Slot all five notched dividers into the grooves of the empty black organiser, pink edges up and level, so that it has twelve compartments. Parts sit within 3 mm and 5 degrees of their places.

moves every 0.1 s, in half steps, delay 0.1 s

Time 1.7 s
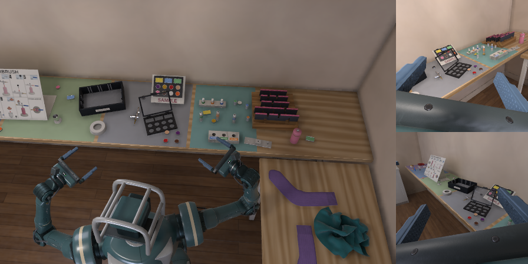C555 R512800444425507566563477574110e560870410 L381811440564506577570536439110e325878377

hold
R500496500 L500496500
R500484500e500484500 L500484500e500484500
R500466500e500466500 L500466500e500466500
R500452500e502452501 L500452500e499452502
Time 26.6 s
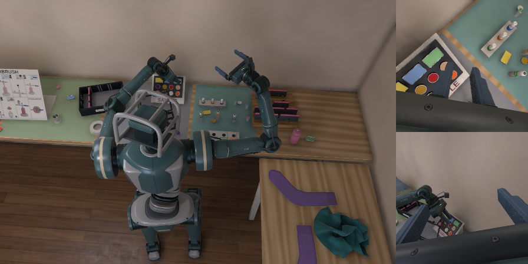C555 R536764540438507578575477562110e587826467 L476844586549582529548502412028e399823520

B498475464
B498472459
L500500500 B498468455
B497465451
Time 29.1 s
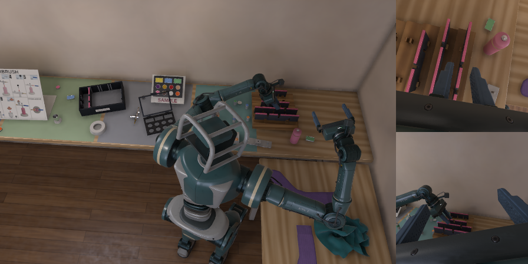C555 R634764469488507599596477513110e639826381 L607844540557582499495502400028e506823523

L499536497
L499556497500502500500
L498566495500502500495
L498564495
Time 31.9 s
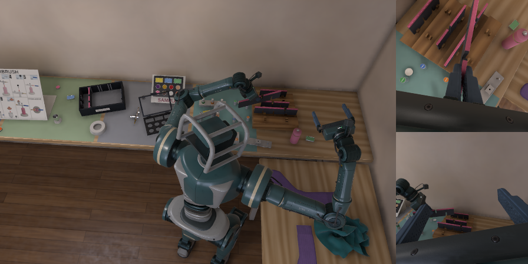C555 R634764469488507599596477514110e639827381 L574835545552582523539501408005e478824534

L389498523499454502500
L386500524499454502500
L386502524499456502500
L386502524497456501500
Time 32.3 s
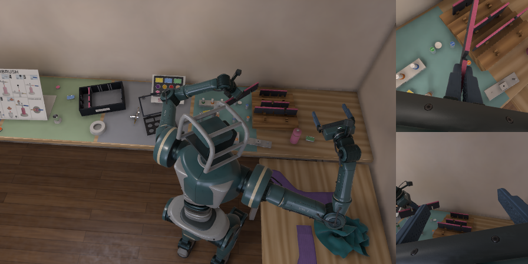C555 R634764469488507599596477514110e639827381 L550834550543582538566501425005e460825535

L387502522497454501500
L387502522499454502500
L387502522499456502500e423490483
L385502521499454502500e418480479
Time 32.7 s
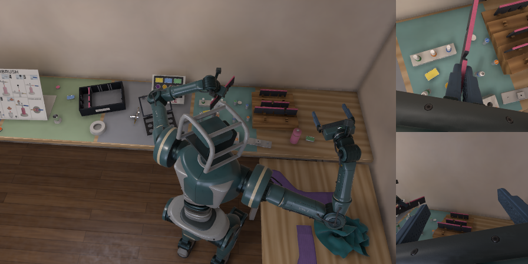C555 R634764469488507599596477514110e639827381 L526834555528582549587500451005e444824533

L386502519499454502500e418482474
L386500519497454501500
L386500519498456499500
L386502519500456500500
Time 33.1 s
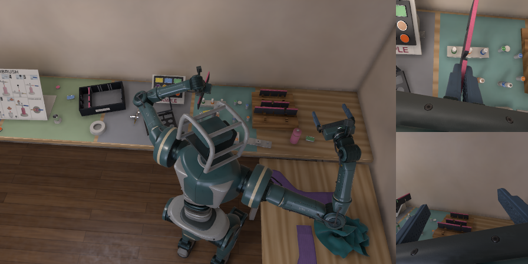C555 R634764469488507599596477514110e639827381 L501835559511583555598499482005e427821526

L386502517499456502500
L385500517499456502500
L385500517499456502500
L387500515500456500500
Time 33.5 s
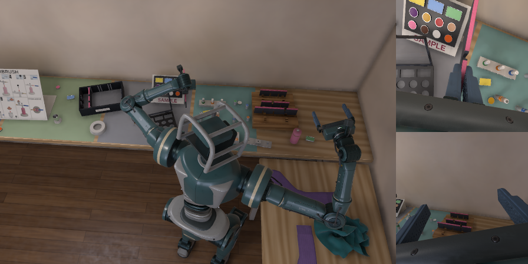C555 R634764469488507599596477514110e639827381 L476835563493583555599499515005e414819517

L387500515500454500500
L385500515498454499500
L387500515497456501500
L388500514500456500500
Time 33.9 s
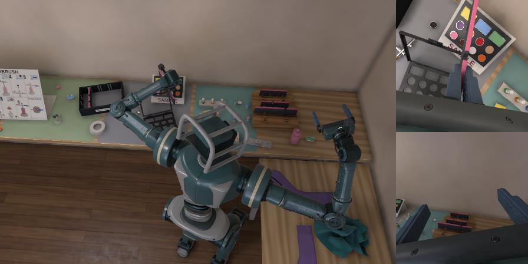C555 R634764469488507599596477514110e639827381 L452835566476584549588499547005e404817506

L389500512500456500500
L386500513500456500500
L386498513500454500500
L389500512499454502500
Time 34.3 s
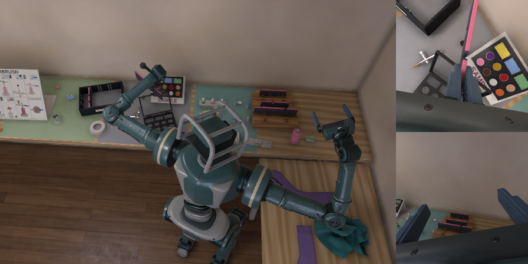C555 R634764469488507599596477514110e639827381 L428835569462584538568498573005e398814498

L391500513499456502500
L391500513500456500500
L390502510500456500500
L390506510500456500500
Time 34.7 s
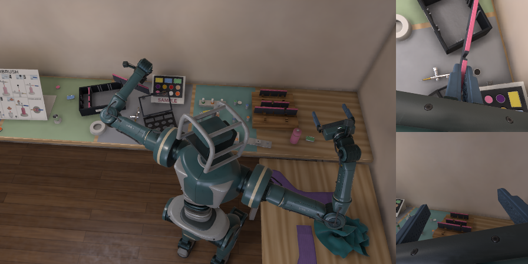C555 R634764469488507599596477514110e639827381 L404836571452585523541499591005e397813496

L393510512500456500500
L393516512500456500500
L396524510500458500500
L399534512502460501500
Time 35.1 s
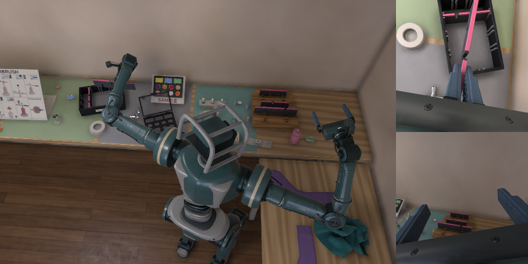C555 R634764469488507599596477514110e639827381 L380839574448585506509499600005e399815500

L408550511501462503500
L419564512499466502500
L440574509499474502500
L462578508500484500500
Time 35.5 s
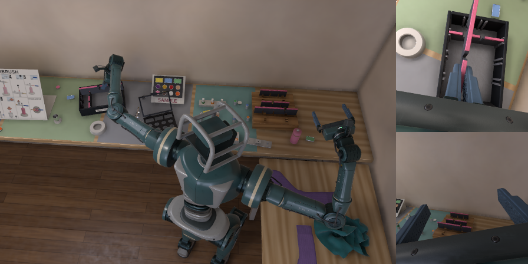C555 R634764469488507599596477514110e639827381 L363851575448585492484499599005e404819507

L481566505502492501500
L495546502
L500522500
L502506501
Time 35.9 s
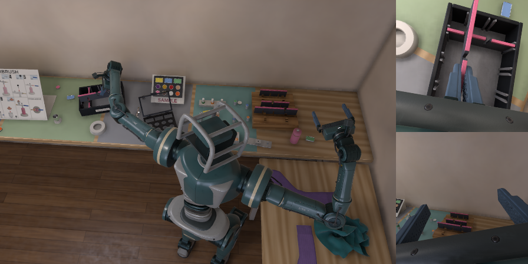C555 R634764469488507599596477514110e639827381 L360862576448585491480498598005e405821508

hold
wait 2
L497504501
L496508500
L496510500499500502500
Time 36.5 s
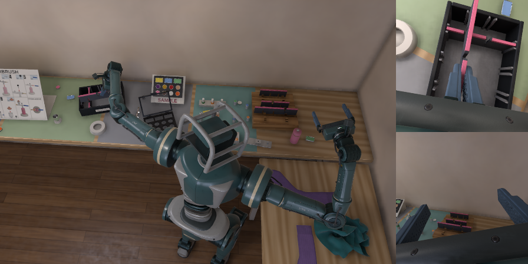C555 R634764469488507599596477513110e639827381 L360862576448585491480498598005e405821508

L500510500
L500510500
L496510498
L496512498
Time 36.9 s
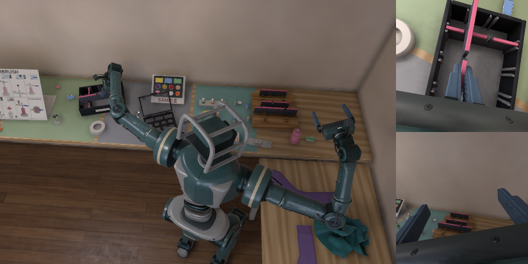C555 R634764469488507599596477513110e639827381 L359865576447585491481498598005e405822508

L498512499
L500510500e499494502
L502510501499500502500
L500510500
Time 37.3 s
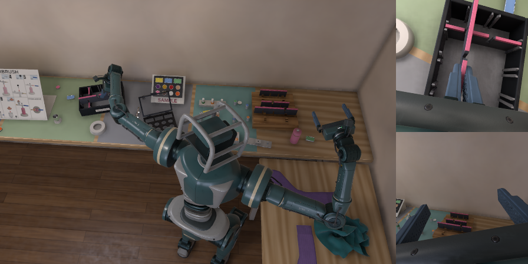C555 R634764469488507599596477513110e639827381 L359867576447584491481498598005e405821508

L502512501498500504500
L502510501498500504500
L502510501498500504500
L500510500
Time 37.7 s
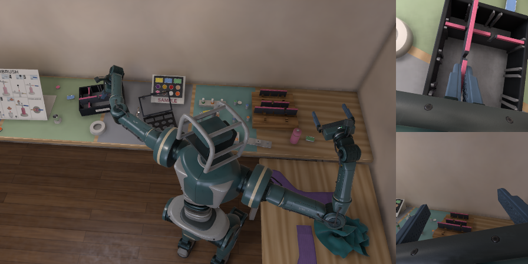C555 R634764469488507599596477513110e639827381 L360869576445583490481499598005e405822508

L500512500
L502512501
L503512499
L501512498
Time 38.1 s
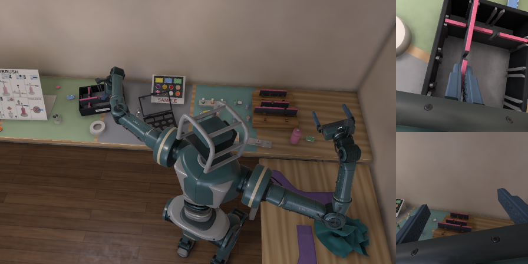C555 R634764469488507599596477513110e639827381 L360872576445583490481499598005e405822508

L500512500
L500510500
L500510500
L500512500
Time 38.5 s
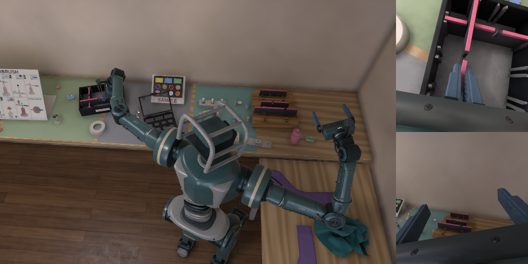C555 R634764469488507599596477513110e639827381 L360874576445583490481499598005e406823508

L500512500
L500512500
L500510500
L500510500
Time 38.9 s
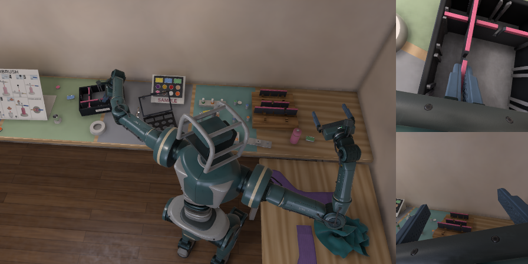C555 R634764469488507599596477513110e639827381 L360877576445583490481499598005e406824509

L500512500
L500510500
hold
L500502500500500500500
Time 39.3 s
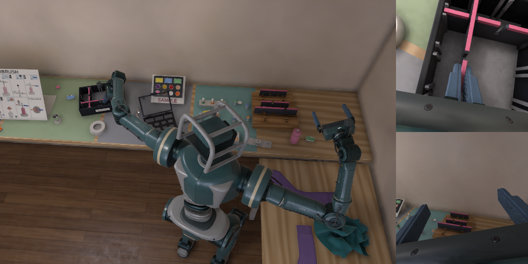C555 R634764469488507599596477513110e639827381 L360879576444582490481499598005e406824509

hold
hold
L500502500500500500510
hold
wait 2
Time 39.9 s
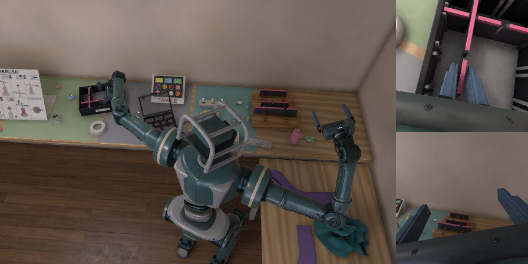C555 R634764469488507599596477513110e639827381 L360879576444582490481499598015e406825509

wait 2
L500480500500500500507
L502458501
L504432500500502500500
L514414502500508500500
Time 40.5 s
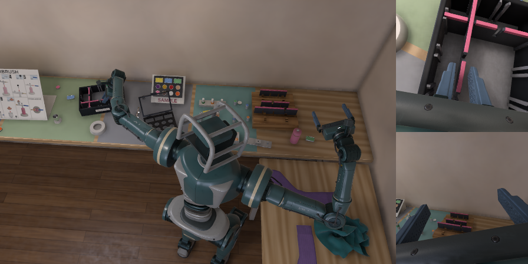C555 R634764469488507599596477513110e639827381 L360873576444582490481499598022e405822508

L538412507501522498500
L566422513501538498500
L590442518499550497500
L604460520499556497500
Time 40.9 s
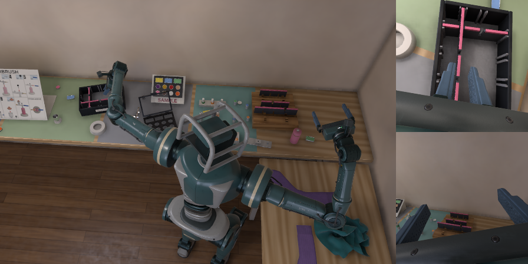C555 R634764469488507599596477513110e639827381 L370855578444583502501498600022e400817501

L611476521499560497500
L613484519498562495500
L617490521498562495500
L621496523498564495503
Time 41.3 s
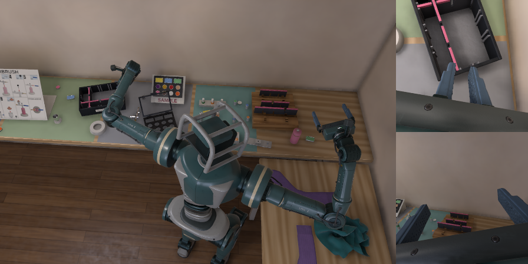C555 R634764469488507599596477513110e639826381 L394850582452584524544499590022e398814498

L620500520497564497500
L619500517497562497500
L620502518497562497500
L620502518497562497500
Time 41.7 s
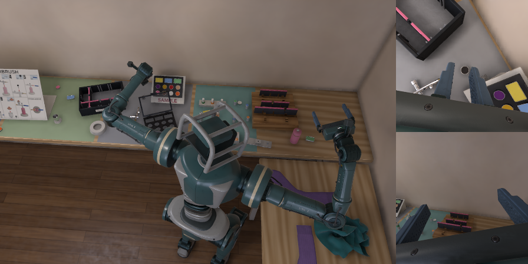C555 R634764469488507599596477513110e639826381 L420850586469586541580500561025e399816500

L621502516497564497500
L620500514496564498500
L620500514496562498500
L621500512496562498500e536514543
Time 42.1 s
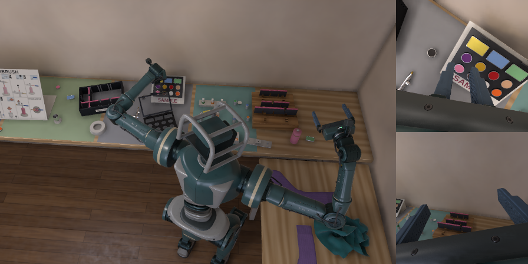C555 R634764469488507599596477513110e639826381 L445850589491587549598500518025e405820507

L621502512496564498500
L620500509496562498500
L618502508497562501500
L618500508497562501503
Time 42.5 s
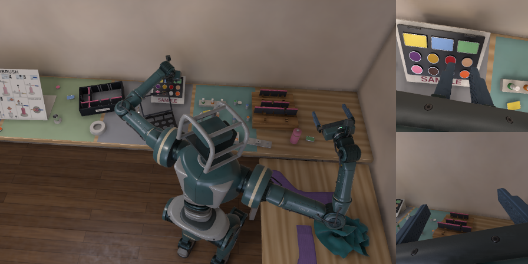C555 R634764469488507599596477513110e639826381 L471850591513588545596500472025e415823517

L618500508497562501500
L617500506497562501500
L611502505497560501500
L598502504499554502500
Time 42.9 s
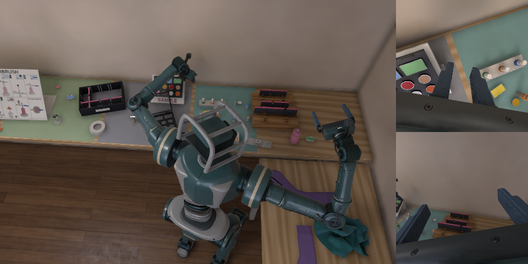C555 R634764469488507599596477513110e639826381 L496850593530589533574501433028e430826527

L576500504499540502500
L551500502499526502500
L525498502500514500500
L506500500
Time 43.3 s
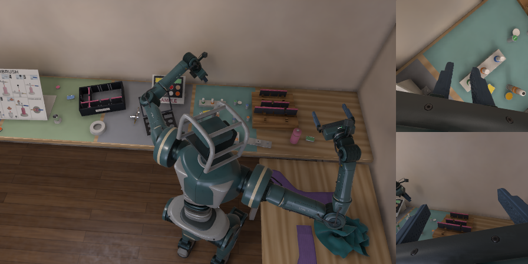C555 R634764469488507599596477513110e639826381 L511850594536590524553501415028e441826532

hold
hold
hold
hold
B500500497
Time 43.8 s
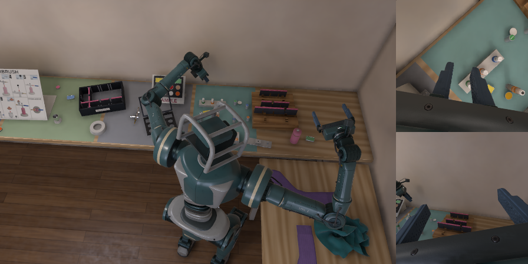C555 R634764469488507599596477513110e639826381 L511850594536590524553501415028e440826531

B500500488
B500501475
B499501461
B499501449
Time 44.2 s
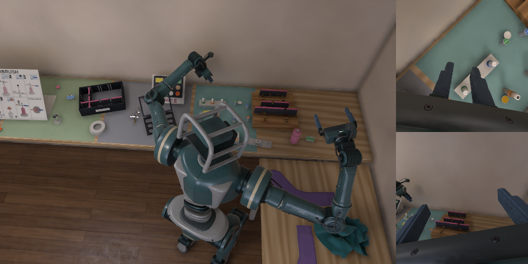C555 R636764461495507600597477507110e636827372 L522850593538590521547501412028e448826536

B499500439
B500501432
B499501427
B499501424
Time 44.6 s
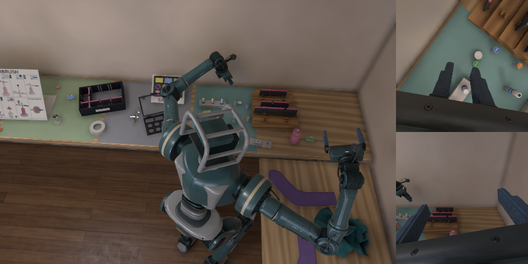C555 R641764435514507599596477488110e623827348 L556850587541590513529501404028e471826546

B499501423
B499501425
B499501430
B500501437
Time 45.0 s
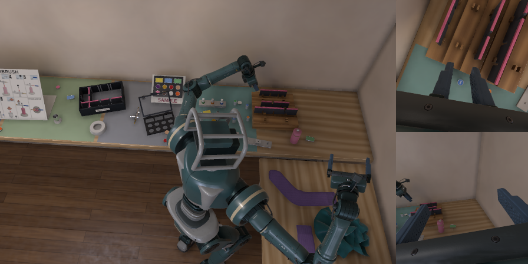C555 R640764405536507593591477467110e604827325 L591850573543590504507501400028e499826551

B500501448
B500500459
B499500471
B499500483
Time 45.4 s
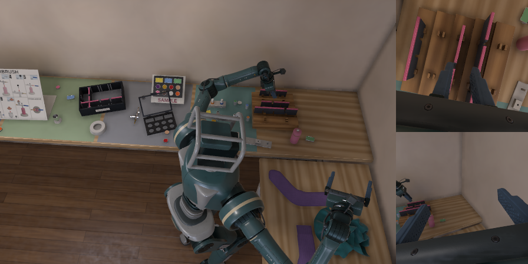C555 R637764388547507588586477455110e590827313 L609850561543590499494501400028e516826551

hold
hold
hold
hold
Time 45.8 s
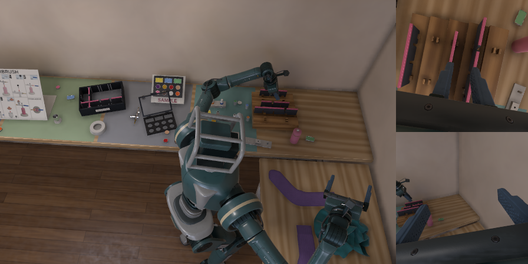C555 R637764387548507587586477454110e589826312 L610850560543590498493501400028e517826551

hold
L506516507
L514536513
L522558520
L524570521500500500495
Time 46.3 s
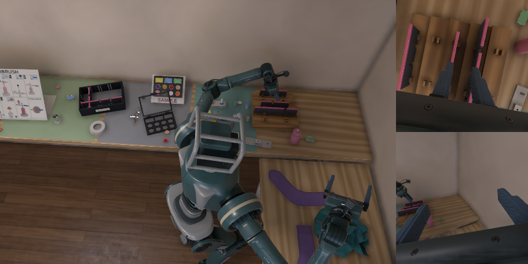C555 R636764387548507587586477454110e589826312 L612854562543590498493501400028e518828550

L519568517
L511558511501498498491
L505550504
L502540501
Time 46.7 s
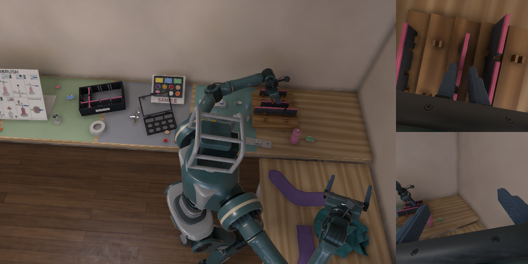C555 R637764387548507587586477454110e589826312 L616868565543590498494501400018e520833549

L500522500
hold
hold
L500500500500500500481
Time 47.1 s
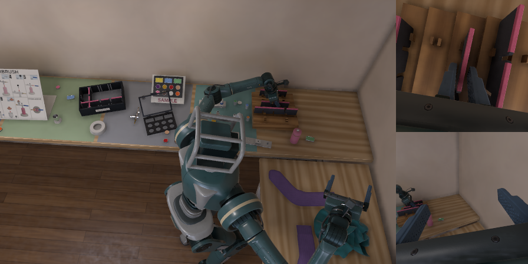C555 R636764387548507587586477454110e589826312 L616872565544590498494501400018e520834549

hold
hold
hold
hold
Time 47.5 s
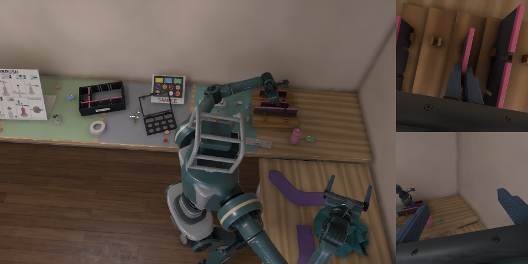C555 R636764387548507587586477454110e589826312 L616872565544590498494501400005e520834548

hold
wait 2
L500480500
L500458500
L500430500
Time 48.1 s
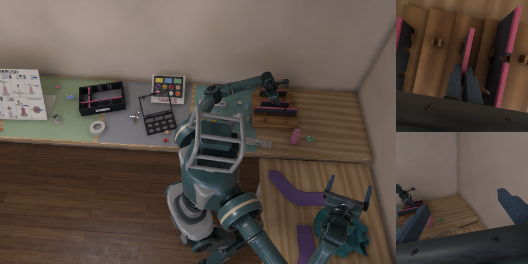C555 R637764387548507587586477454110e589826312 L616868565544590498494501400005e520832549

L498410499500502500500
L492396499499508502500
L479394498499516502500
L454406496501532503500
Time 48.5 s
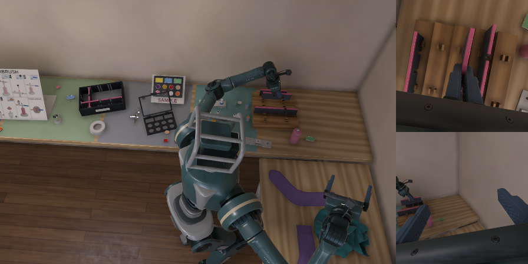C555 R637764387548507587586477454110e589826312 L614847565543590496488501401005e522824550

L428426496501550503500
L414446494501562503500
L407464494500566504500
L404476492502568505500
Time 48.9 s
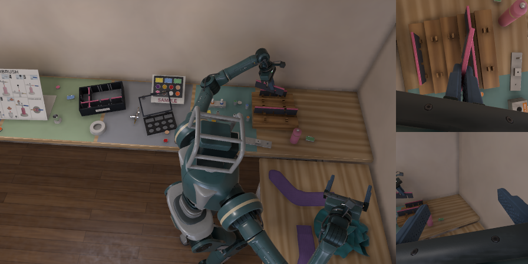C555 R636764387548507587586477454110e589827312 L597835564535592481450502414005e514819553

L403486494503568503500
L409494494503564503500e452486510
L417496496501558503500e452476510
Re502502501 L436498497501546503500e461474505
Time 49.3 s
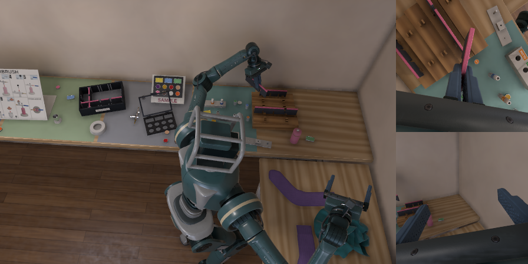C555 R637764387548507587586477454110e589827313 L577833563521593470416502446005e503816555

L457502499501530503500e475484503
L478502500501516503500e485488500
Le496492500
hold
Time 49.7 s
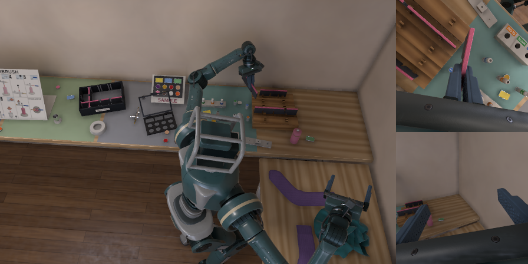C555 R636764387548507587586477454110e590827313 L571833562515593468409501459005e499813555

hold
hold
B497502501
B492504501
B486508502
